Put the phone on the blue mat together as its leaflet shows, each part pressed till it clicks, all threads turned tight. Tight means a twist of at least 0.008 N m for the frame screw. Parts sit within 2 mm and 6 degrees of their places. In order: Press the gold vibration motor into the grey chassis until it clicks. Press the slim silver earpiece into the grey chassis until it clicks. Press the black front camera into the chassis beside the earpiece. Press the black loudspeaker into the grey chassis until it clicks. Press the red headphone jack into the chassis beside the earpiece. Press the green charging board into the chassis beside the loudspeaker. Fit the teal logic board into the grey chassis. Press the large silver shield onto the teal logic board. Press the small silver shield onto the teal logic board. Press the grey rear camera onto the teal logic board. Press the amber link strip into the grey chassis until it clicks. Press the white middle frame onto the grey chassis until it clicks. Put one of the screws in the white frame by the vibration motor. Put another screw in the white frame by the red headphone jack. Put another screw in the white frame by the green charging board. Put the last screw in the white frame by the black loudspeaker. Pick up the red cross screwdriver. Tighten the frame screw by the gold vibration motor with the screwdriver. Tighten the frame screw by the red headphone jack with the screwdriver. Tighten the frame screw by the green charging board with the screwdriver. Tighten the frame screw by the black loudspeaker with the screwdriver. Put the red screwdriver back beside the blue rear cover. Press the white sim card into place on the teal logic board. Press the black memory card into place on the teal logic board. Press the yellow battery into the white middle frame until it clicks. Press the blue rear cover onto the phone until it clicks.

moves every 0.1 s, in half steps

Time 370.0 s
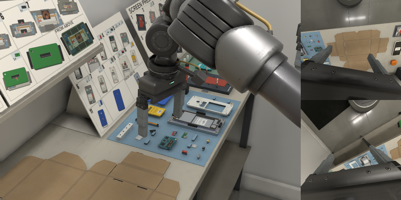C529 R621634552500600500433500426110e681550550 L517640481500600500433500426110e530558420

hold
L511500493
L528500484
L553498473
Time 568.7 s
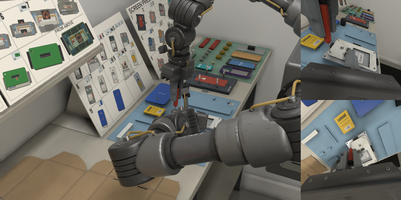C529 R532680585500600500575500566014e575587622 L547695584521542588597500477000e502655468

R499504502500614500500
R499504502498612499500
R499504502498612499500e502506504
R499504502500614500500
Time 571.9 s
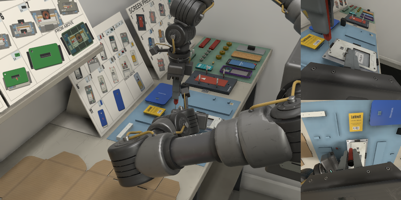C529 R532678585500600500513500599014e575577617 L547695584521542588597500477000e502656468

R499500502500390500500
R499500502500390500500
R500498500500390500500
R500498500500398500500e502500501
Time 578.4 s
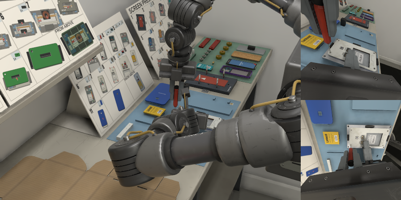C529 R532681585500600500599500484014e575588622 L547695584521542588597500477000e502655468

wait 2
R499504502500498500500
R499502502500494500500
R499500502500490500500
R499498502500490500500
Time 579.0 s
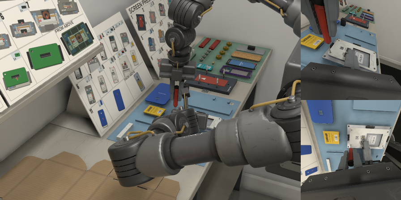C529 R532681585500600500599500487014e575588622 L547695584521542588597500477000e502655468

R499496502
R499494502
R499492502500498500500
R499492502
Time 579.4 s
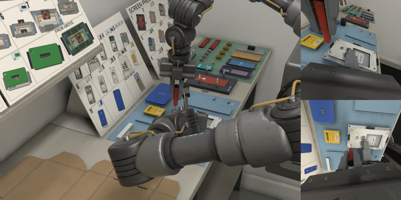C529 R532679586500600500599500490014e575587622 L547695584521542588597500477000e502655468

hold
hold
hold
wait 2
R502494501500488500500
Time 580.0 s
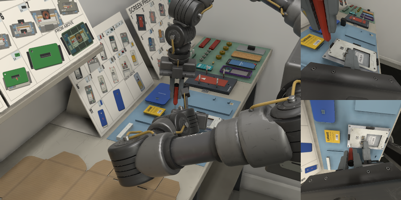C529 R532679586500600500600500491014e575586622 L547695584521542588597500477000e502655468

R502490504500472500500
R502492510500444500500
R504496514500418500500
R506498515500404500500e512484505
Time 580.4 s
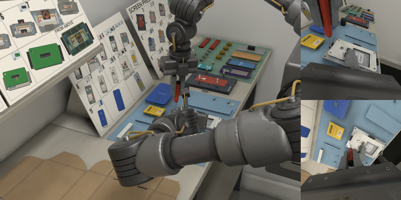C529 R533677587500600500594500535014e577585623 L547695584521542588597500477000e502655468

R507500516500398500500e512480502
R507500516500396500500
R506498518500396500500
R506500518500398500500
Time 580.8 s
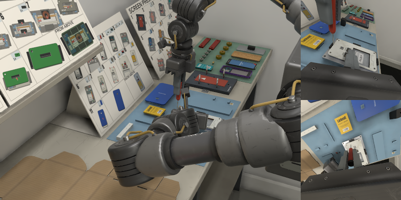C529 R535677591500600500546500589014e579581624 L547695584521542588597500477000e502655468

R506500518500396500500
R506500515500396500500e510484500
R506500515500396500500e508482499
R506500515500396500500e510484500
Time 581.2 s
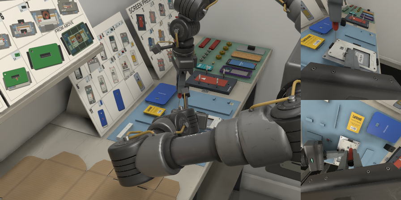C529 R536677594500600500474500596014e581579624 L547695584521542588597500477000e502655468

R506498518500396500500e512492505
R506500518500398500500e514508514
R506500518500398500500
R506500515500408500500
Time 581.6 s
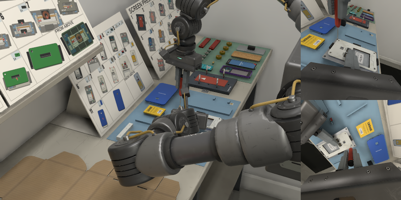C529 R538677597500600500416500555014e584579626 L547695584521542588597500477000e502655468

R505500512500422500500
R504500508500442500500
R501500506500464500500
R499500504500482500500e502508504
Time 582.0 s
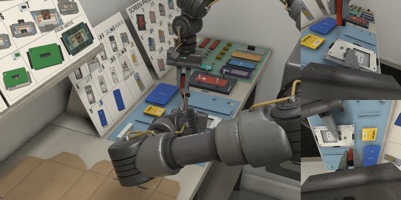C529 R538676599500600500402500521014e585578627 L547695584521542588597500477000e502655468

hold
hold
hold
hold
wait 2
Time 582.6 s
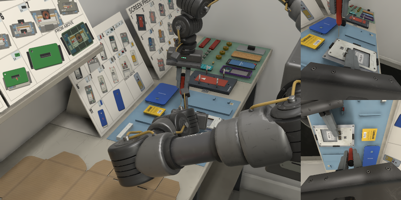C529 R538676599500600500402500520014e585579627 L547695584521542588597500477000e502655468

R500512500
R501522498
R502522501
R499512502
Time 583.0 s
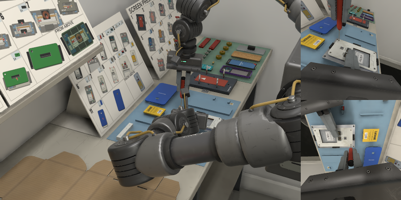C529 R538680599500600500402500520014e585581627 L547695584521542588597500477000e502655468

hold
R500502500500508500500
R500504500500546500500
R500504500498588499500
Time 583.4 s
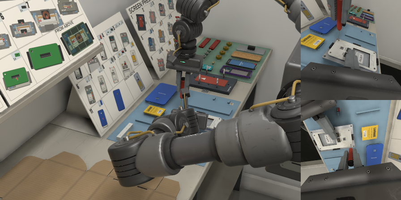C529 R538680598500600500408499540014e584582628 L547695584521542588597500477000e502655468

R499504502498612499500e501514506
R499504502498616499500
R500504500500618500500
R500504500500616500500e500510503
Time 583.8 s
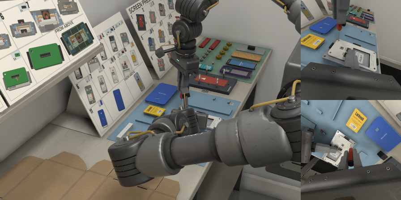C529 R538680598500600501468499595014e585585629 L547695584521542588597500477000e502655468

R500504500498616499500
R500504500498616499500
R502504501498618499500
R500504503500618500500
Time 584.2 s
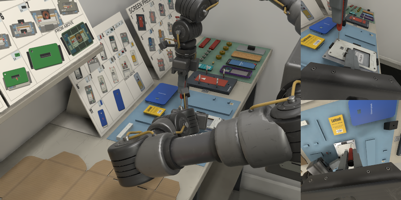C529 R538680598499600500548500588014e585587630 L547695584521542588597500477000e502655468

R502504501498618499500e499510502
R502504501498618499500
R500504500498618499500e498500499
R500504500498616499500e497492495
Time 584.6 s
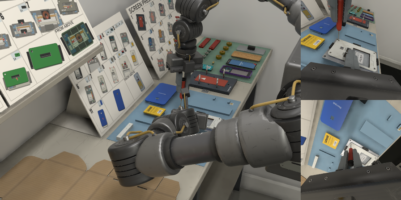C529 R538680599499600500597501524014e585589631 L547695584521542588597500477000e502655468

R500504500498616499500
R500504500498616499500
R500504500498616499500e499508502
R500504500498618499500e497490495
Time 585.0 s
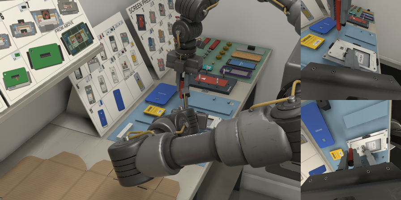C529 R538680599500600501583501445014e585589631 L547695584521542588597500477000e502655468

R501504498498616499500
R501504498498618499500
R500504500497616500500e502512504
R499504502499618502500e502502501
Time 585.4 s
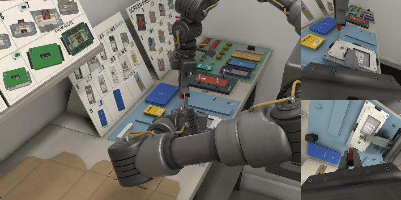C529 R538680599500600500515500401014e585589631 L547695584521542588597500477000e502656468

R499504502500616500500e497490495
R499504502500610500500
R499500502500570500500
R499498502500520500500
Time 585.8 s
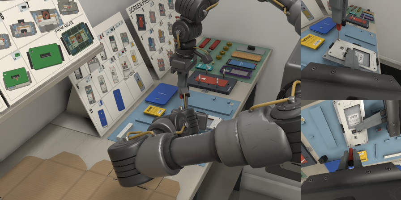C529 R538680599500600501455500411014e585588630 L547695584521542588597500477000e502656468

R502496501498462499500e501490498
R502496501500418500500
R500498500500394500500
R497498500500390500500e498484493
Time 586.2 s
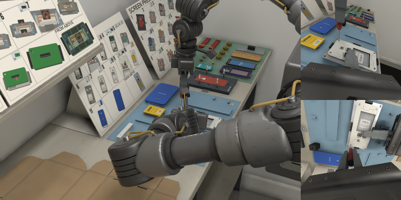C529 R539679598500600500511500401014e585587630 L547695584521542588597500477000e502655468

R497498500500390500500
R499498502500390500500
R499500502500390500500
R499500502500392500500
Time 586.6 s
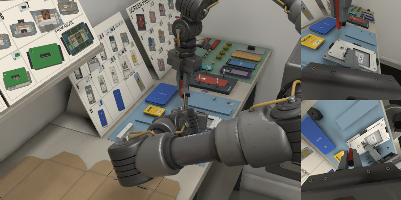C529 R538679599500600500578500438014e585584629 L547695584521542588597500477000e502655468

R500498500500392500500
R500498500500390500500
R499498502500390500500e499486494
R499500502500390500500
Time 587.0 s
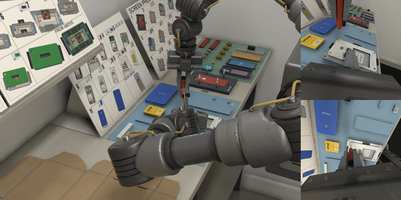C529 R538678599500600500599500511014e585582628 L547695584521542588597500477000e502655468

R499498502500390500500
R500500500500390500500e499484494
R499498502499390502500
R499498502499390502500e503502503
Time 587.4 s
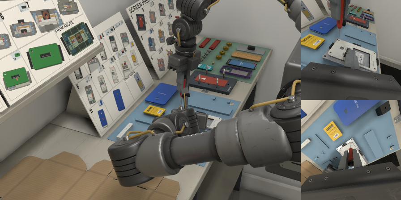C529 R538678599500600500563500578014e585579627 L547695584521542588597500477000e502655468

R499498502500390500500
R502500501500390500500
R500498500500390500500
R500498500500390500500e502506504
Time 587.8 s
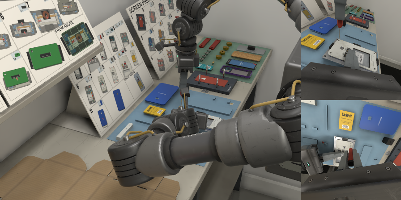C529 R538677598500600500489500599014e585579627 L547695584521542588597500477000e502655468

R499498502500390500500
R499500502500390500500
R499500502500388500500
R500498500500396500500
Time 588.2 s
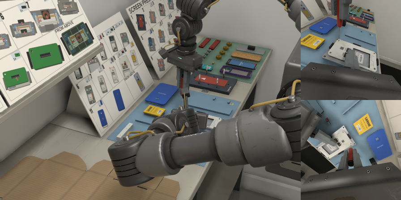C529 R538677599500600500422500562014e585579627 L547695584521542588597500477000e502655468

R500500500500434500500
hold
R499502502
hold
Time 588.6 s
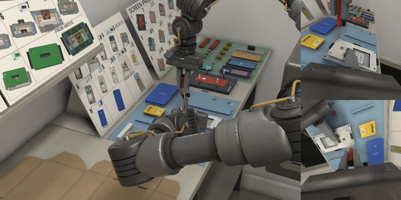C529 R538677599500600500411500546014e585579627 L547695584521542588597500477000e502655468

hold
hold
R499500502500498500500
hold
hold
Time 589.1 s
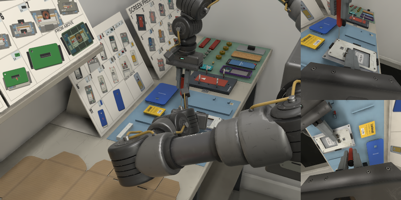C529 R538677599500600500411500545014e585579627 L547695584521542588597500477000e502655468

R500504500500478500500
R500508500500458500500
R500510500500464500500
R499512502
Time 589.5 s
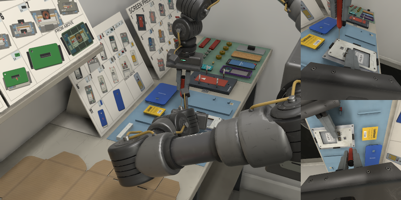C529 R538678598500600501403500526014e584579626 L547695584521542588597500477000e502655468

R499510502
R499508502
R499506502
R499504502500508500500
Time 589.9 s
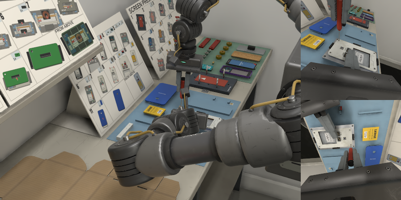C529 R538680599500600500404500526014e584580627 L547695584521542588597500477000e502655468

R499504502500544500500
R499504502500586500500
R499504502499610502500
R499504502499616502500
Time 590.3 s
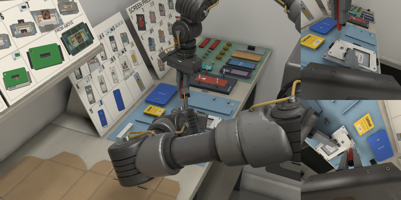C529 R538680599500600500436500576014e584582628 L547695584521542588597500477000e502655468

R500504500500616500500
R500502500498614499500e502510504
R500502500500614500500
R500502500500614500500
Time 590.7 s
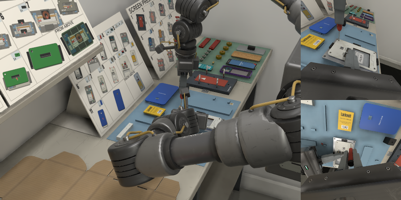C529 R538680599500600501512499599014e585585629 L547695584521542588597500477000e502656468

R500502500500616500500
R499502502497616500500e502510504
R499502502498616499500
R499502502498614499500
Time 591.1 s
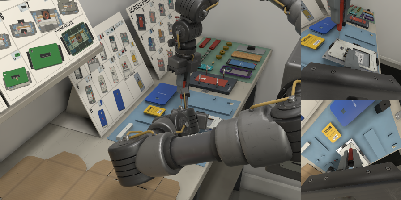C529 R538680599500600500581500559014e585588630 L547695584521542588597500477000e502655468

R500502500500614500500
R500502500500614500500e500500500
R500502500500614500500e498488496
R499502502498616499500
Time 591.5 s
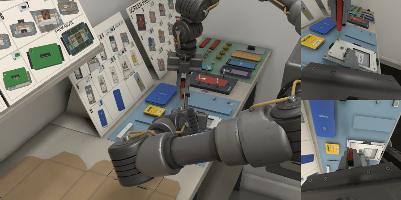C529 R538680599499600500598501482014e585588630 L547695584521542588597500477000e502655468

R499502502500616500500
R499502502500616500500e498502499
R499502502500614500500e498488496
R499502502498614499500
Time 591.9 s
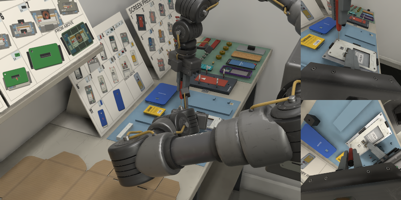C529 R538680599500600500553500415014e585588630 L547695584521542588597500477000e502655468

R499502502500614500500e498500499
R500502500500614500500
R500502500500616500500
R499502502500608500500
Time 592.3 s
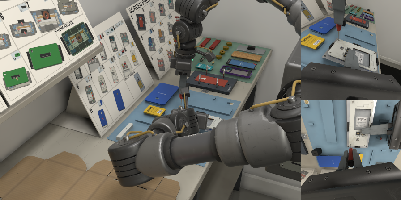C529 R538680599500600501475501403014e585590631 L547695584521542588597500477000e502655468

R499498502498570499500e502498501
R499496502498520499500e501480496
R500494500500460500500e501472493
R500496500500416500500
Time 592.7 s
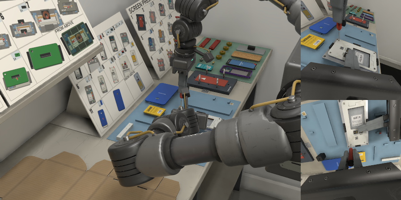C529 R539679599500600500474500403014e585587630 L547695584521542588597500477000e502655468

R499498502500394500500e499482494
R499500502500392500500
R499498502500390500500
R500498500500392500500
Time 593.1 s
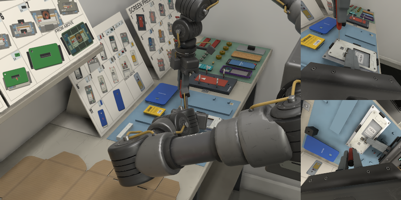C529 R538679599500600500549500413014e585585629 L547695584521542588597500477000e502655468

R499498502500392500500
R499498502500390500500
R499498502500390500500
R500500500500390500500e499486494
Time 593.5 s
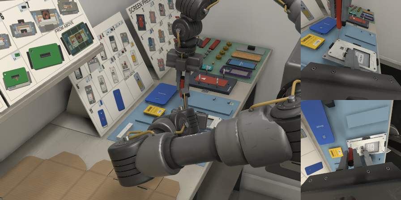C529 R538679599500600500596500473014e585583629 L547695584521542588597500477000e502655468

R500500500500390500500
R499498502500390500500
R499498502499390502500e501484493
R499498502499390502500
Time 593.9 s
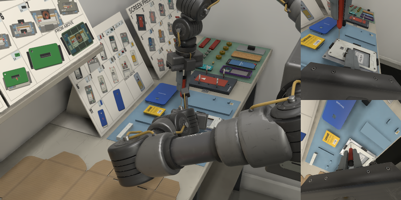C529 R538678599500600500587500549014e585580627 L547695584521542588597500477000e502655468

R500498500500392500500e500506503
R500500500500390500500
R499500502500390500500
R499498502500390500500
